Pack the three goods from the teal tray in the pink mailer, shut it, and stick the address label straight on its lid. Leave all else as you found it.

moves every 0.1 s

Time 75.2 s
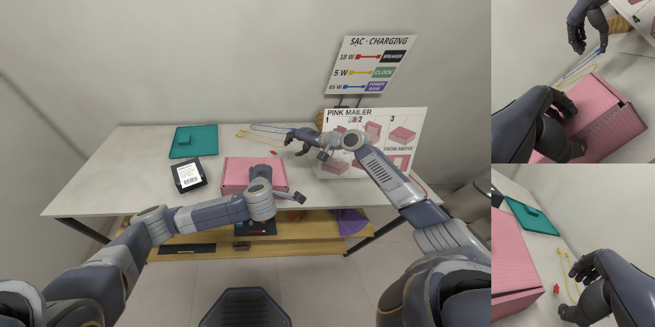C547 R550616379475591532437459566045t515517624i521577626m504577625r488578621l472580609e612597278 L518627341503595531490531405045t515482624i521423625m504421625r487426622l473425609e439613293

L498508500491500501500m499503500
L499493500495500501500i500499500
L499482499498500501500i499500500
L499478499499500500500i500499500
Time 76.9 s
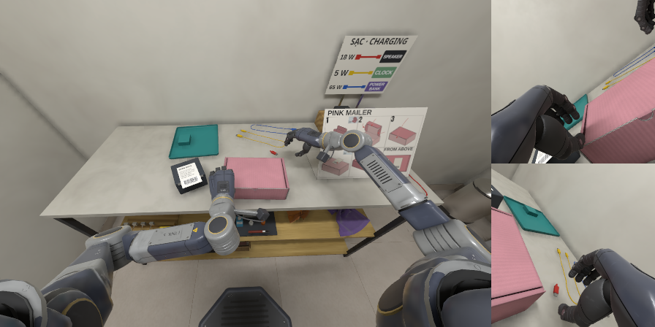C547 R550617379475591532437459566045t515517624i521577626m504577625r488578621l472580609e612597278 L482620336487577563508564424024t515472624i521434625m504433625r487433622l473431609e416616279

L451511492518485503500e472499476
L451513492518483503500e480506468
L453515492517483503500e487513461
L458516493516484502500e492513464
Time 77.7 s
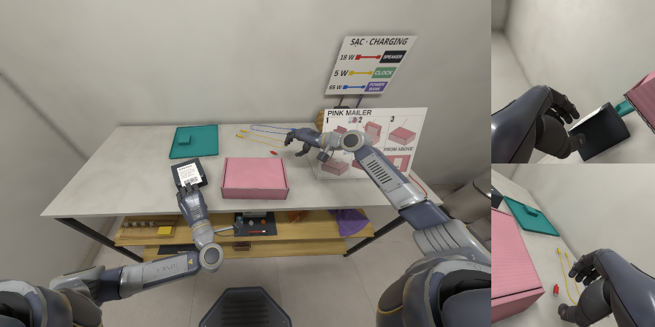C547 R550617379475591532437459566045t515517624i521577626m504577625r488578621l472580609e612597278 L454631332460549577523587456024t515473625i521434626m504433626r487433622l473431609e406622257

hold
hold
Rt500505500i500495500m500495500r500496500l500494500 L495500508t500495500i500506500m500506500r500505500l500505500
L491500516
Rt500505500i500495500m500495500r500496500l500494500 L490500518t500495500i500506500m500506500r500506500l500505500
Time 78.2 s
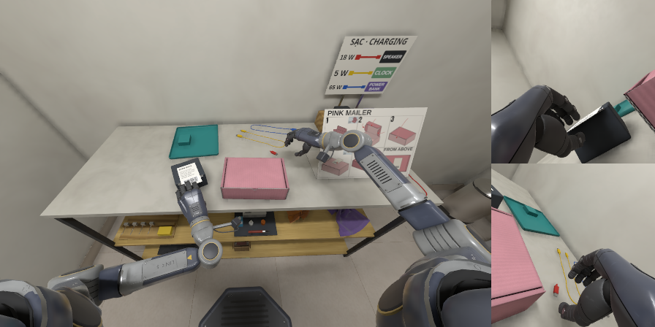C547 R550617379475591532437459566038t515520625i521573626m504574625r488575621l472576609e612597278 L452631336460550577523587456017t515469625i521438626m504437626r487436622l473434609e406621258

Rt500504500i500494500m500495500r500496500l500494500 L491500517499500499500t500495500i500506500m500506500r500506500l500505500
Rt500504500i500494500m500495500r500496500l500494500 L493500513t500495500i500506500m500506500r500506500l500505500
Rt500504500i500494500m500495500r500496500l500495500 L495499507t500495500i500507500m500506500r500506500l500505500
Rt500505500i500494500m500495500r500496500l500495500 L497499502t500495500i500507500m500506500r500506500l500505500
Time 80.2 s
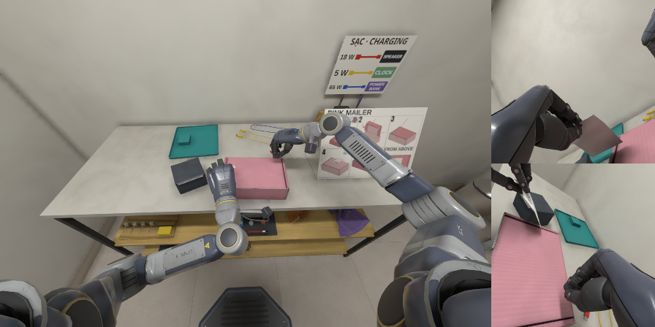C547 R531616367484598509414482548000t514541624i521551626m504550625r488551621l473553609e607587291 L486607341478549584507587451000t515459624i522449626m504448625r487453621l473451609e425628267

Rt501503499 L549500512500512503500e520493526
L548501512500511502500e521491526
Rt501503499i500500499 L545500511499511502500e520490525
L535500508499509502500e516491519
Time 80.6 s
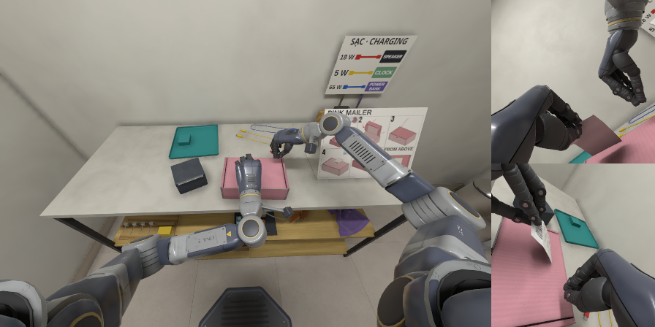C547 R531616367484598509414482548000t514540625i521549625m504550625r488550621l473553609e607587291 L507607347490550586494586449000t515459624i522449626m504448625r487453621l473451609e435624279

Rt501504499 L524500505500506501500e511493513
Rt501504499 L512499502
Rt501503499
Ri500501500 L499499499500501500500
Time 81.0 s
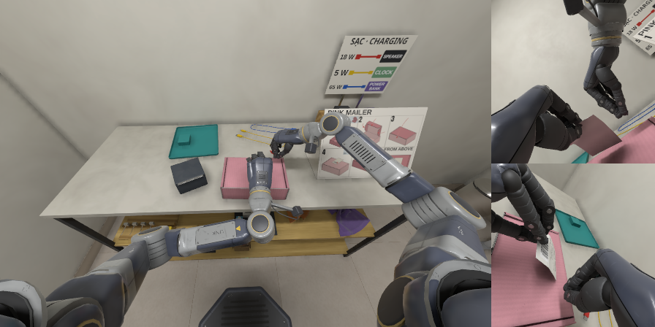C547 R531616367484598509414482548000t514540625i521549625m504550625r488550621l473553609e607587291 L515607349494550586491586450000t515459624i522449626m504448625r487453621l473451609e438622282

hold
hold
Rt501504499 Lt501488496i498510496r500501500
Rt501504498
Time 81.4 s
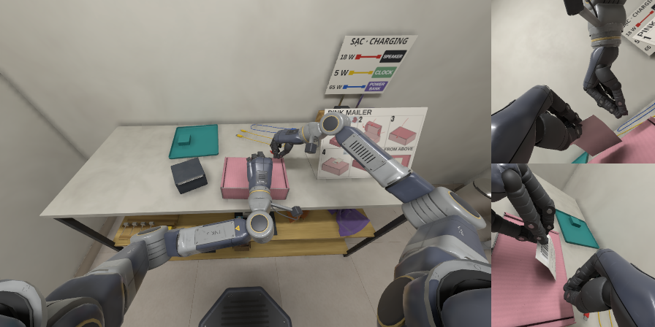C547 R532616367484598509414482548000t514539625i521549625m504550625r488550621l473553609e607587291 L515607349495550586490586450000t515459624i521449626m504448625r487453621l473451609e438622282

hold
hold
R487504499t501505499e495499506 L498510496500499497500
R474508500500501500500e491498511 L498520493500499495500
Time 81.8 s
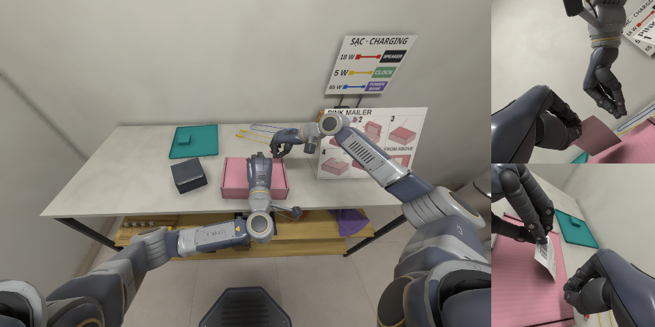C547 R529617367484598509414482548000t514539624i521549625m504550625r488550621l473553609e606587292 L514609349495550586492586449000t514459624i520449626m504448625r487454621l473451609e438623281

R465510500 L498525493500499494500
R463512500500501500500 L498525493500499494500
R473514499t500504498 L498523493500499495500
R486515499 L499519494500499496500
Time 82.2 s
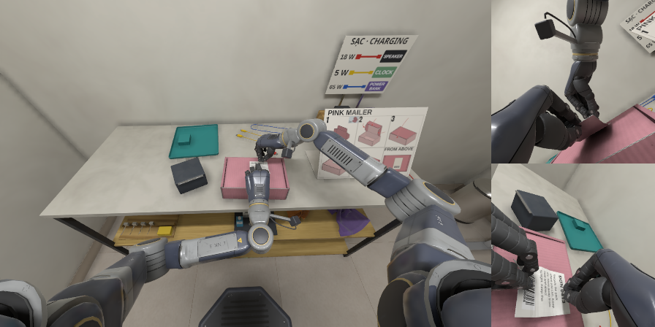C547 R516622368485598508415482550000t514540624i521549625m504550625r488550621l473553609e600588297 L514620346498551586500586449000t514459624i520449626m504448625r487454621l473451609e438627275

R495515499 L499511496
R499513499i501501500 L500503498500500499500
R500508499e500501499
Rt501508497i500499499m500498499e500499500
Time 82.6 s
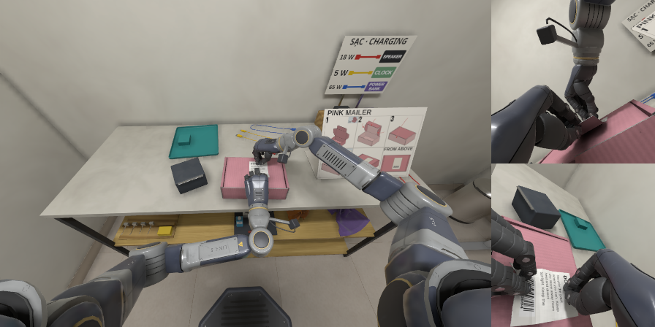C547 R514626368484598509415482550000t513540623i522549625m504550625r488550621l473553609e599590298 L514623346499550586503586450000t514460624i520449626m504448625r487454621l473451609e438628275

Rt502513495i500496497m500497498
hold
Rt502516494i499494497m500496498 Lt502491497i500507497m500503499
Rt503525488i498488494m500493497 Lt501497499i500503499m500501500
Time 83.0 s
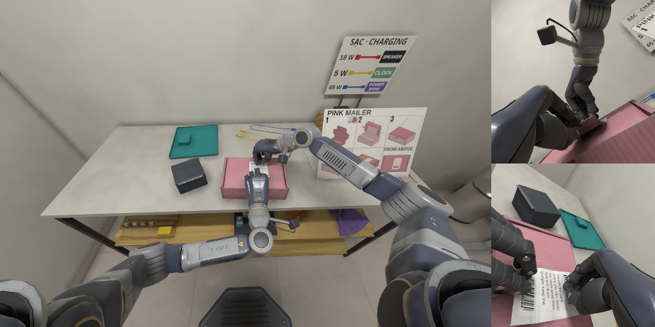C547 R515627368484598509415482550000t514544622i523550625m504550625r488550621l473553609e599590298 L514623346499550586502586450000t514460624i520449626m504448625r487454621l473451609e438628274

Rt505531482i497483491m501491495 Lt500501500i500499500m500499500r500499500l500499500
Ri496482491 Lt500502500i500498500m500498500r500498500l500497500
Rt504525485i495485492 Lt500503500i499496500m500496500r500496500l500496500
Rt505524486i498483492 L499499499t500504500i499495500m500495500r500495500l500495500
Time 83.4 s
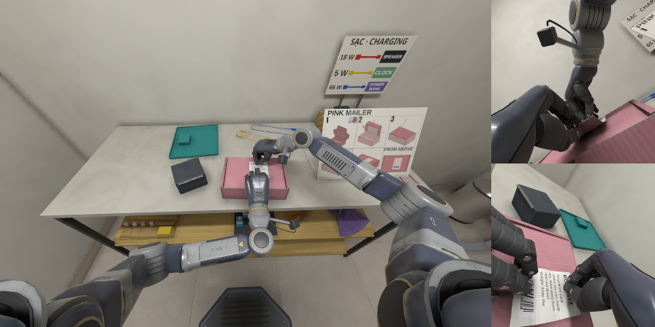C547 R514627368484598509415482550000t514550620i522549624m505549624r488550621l473553609e599590297 L514623345499551586502586449000t514462624i520447626m504446625r487452621l473449609e438628274

Lt500512500i500486501m500490500r500485500l499485500
Rt505525485i498482491 Lt501513500i501490500r500487501l500487500
Lt501512500r500489500l500491500
Rt505522487i499484492m500493497 Lt501508499r500495500l500496500
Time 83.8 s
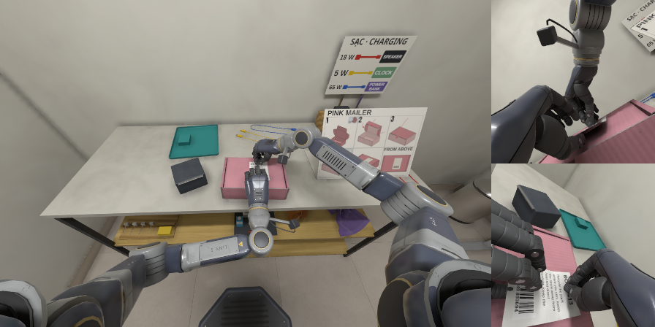C547 R514627368484598509415482550000t514550620i521549625m505549624r488550621l473553609e599590297 L514623346499551586503586449023t515474624i520436626m504437625r487438622l473435609e438628274

Rt503515492i500489496m499495499
R500502499t502507496i501494498m499498500 Lt501502500i501500500
Rt500498499i501499500m499500501 Lt500500501
R500503499t499492501i499503501m500502502 Lt500499501
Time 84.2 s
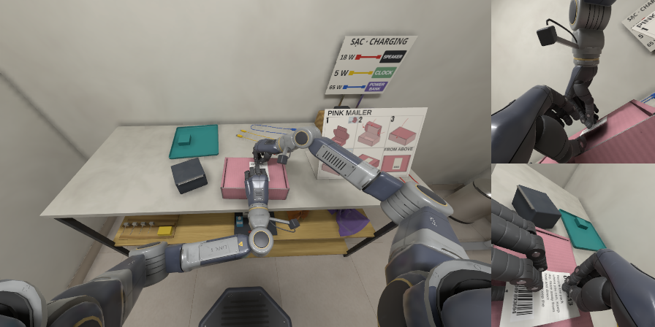C547 R514627368484598509415482550000t514550620i524548625m503548624r488550621l473553609e599590297 L514623346499550586503586450027t515477624i521436626m504436625r487436621l472433609e438628274

R501504499 Lt500498500
Ri500502501m500503502 Lt500495500
Rt499495501m499503502 Lt500494500
Rt498495501
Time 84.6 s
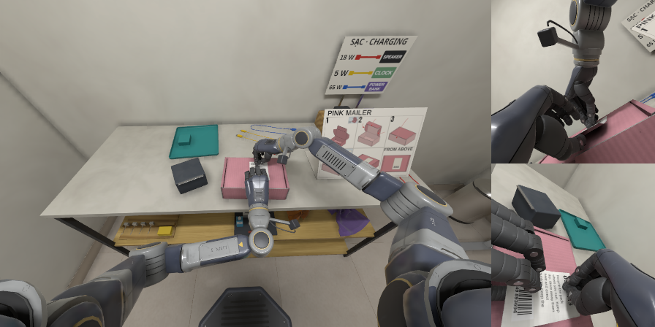C547 R514627368484598509415481550000t514547619i523550626m503548624r488550621l473553609e599590297 L514623345499551586502586449023t515473624i521436626m504436625r487436621l472433609e438628274

Ri501502500
Rt498495501
R501504499t498495501
Rt498495501
Rt498495501m499504503
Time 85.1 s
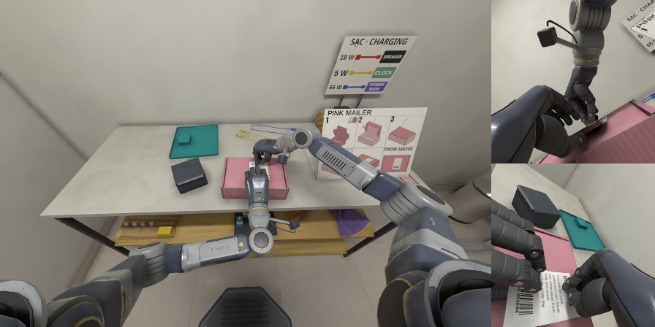C547 R514627368484598509415481549000t514545619i523549625m503548623r488550621l473553609e599590297 L514623345499551586502586449020t516471624i521436626m504436625r487436621l472433609e438628274

Ri501504501
L500500498
L499500493
L499499486
Rt498495501 L499499482e499503495
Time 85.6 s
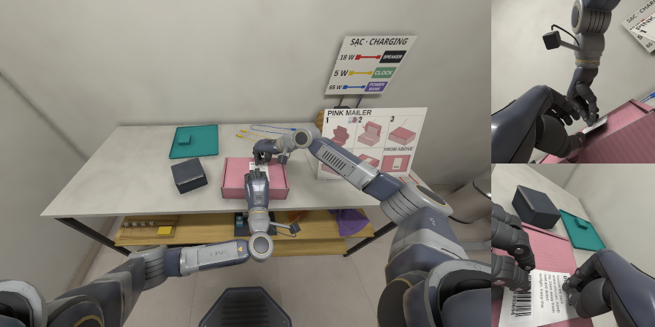C547 R514627368484598509415481549000t513545619i523549625m503548624r488550621l473553609e599590297 L514623341499551586503586449020t516471624i521436626m504436625r487436621l472433609e438629273

L500499482e499502496
L500500489
Rt498496501 L499500496
hold
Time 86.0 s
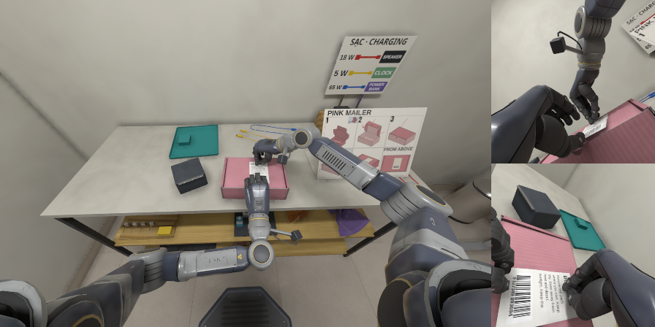C547 R514627368484598509415481549000t513542619i523549625m503548624r488550621l473553609e599590298 L514623337499550586503586450020t516471624i521436626m504436625r487436621l472433609e437630271

hold
hold
hold
L500500500
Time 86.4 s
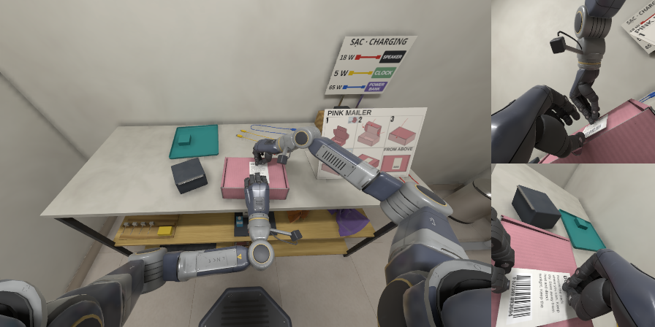C547 R514627368484598509415481550000t513542619i523549625m503548624r488550621l473553609e599590298 L514623338499551586502586449020t516471624i521436626m504436625r487436621l472433609e437630271

hold
hold
R501498499 L489492495497500500500
R500492497i501503501 L477484488494500500500
R499489488500500499500 L468479483492500500500e477501486
